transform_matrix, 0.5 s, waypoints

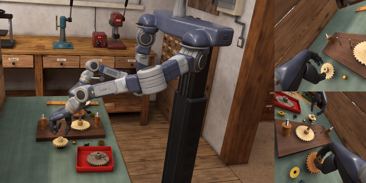R 456 -211 73, 0 -1 -100, 88 47 0, 14, tips 15 31 124, 24 60 126, 7 61 125, -9 40 59, -21 39 54. L 611 51 97, 0 0 -100, -80 60 0, 30, tips 15 -24 124, 24 -69 126, 7 -70 126, -10 -40 66, -22 -39 59. Base. Camera 870 1187 777, -44 -81 -38, -89 45 9
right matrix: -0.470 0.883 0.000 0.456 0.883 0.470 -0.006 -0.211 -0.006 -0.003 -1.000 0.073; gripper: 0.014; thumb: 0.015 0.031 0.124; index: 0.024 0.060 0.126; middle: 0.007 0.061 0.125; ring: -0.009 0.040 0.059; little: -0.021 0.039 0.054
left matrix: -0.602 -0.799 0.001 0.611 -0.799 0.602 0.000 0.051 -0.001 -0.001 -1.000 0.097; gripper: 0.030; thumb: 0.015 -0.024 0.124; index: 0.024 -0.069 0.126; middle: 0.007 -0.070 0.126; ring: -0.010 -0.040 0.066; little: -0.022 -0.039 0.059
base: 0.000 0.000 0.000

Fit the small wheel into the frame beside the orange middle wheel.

right matrix: -0.499 0.867 -0.004 0.476 0.867 0.499 -0.001 -0.183 0.001 -0.004 -1.000 0.153; gripper: 0.000; thumb: 0.016 0.045 0.120; index: 0.022 0.052 0.123; middle: 0.006 0.054 0.122; ring: -0.010 0.042 0.056; little: -0.021 0.041 0.052
left matrix: -0.602 -0.799 0.001 0.611 -0.799 0.602 0.000 0.051 -0.001 0.000 -1.000 0.097; middle: 0.007 -0.069 0.126; ring: -0.010 -0.040 0.065; little: -0.021 -0.039 0.059
